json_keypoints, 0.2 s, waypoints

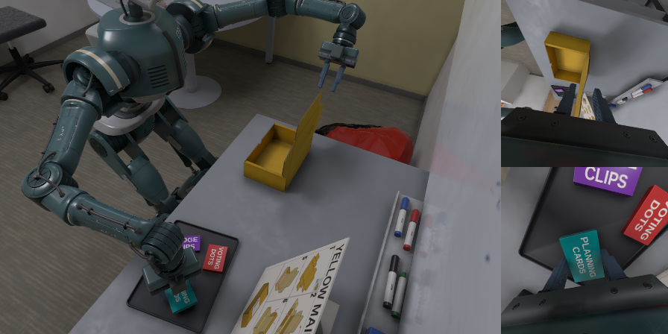R 489 -496 777, 0 0 -100, 55 84 0, 58. L 576 186 975, 0 -62 -79, 100 -1 0, 32. Base. Camera 773 -712 1531, -31 62 -72, 88 47 3
{"right": {"points": [489.1, -495.6, 896.8, 468.0, -527.9, 776.7, 510.6, -463.2, 776.8]}, "left": {"points": [576.1, 259.8, 1069.3, 601.7, 185.8, 974.8, 549.9, 186.1, 974.7]}, "base": [0.0, 0.0, 0.000]}

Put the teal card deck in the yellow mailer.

{"right": {"points": [490.2, -478.6, 926.8, 470.5, -510.6, 806.7, 510.4, -446.4, 806.8]}, "left": {"points": [575.8, 260.2, 1069.5, 601.5, 186.2, 975.0, 549.6, 186.4, 974.9]}}
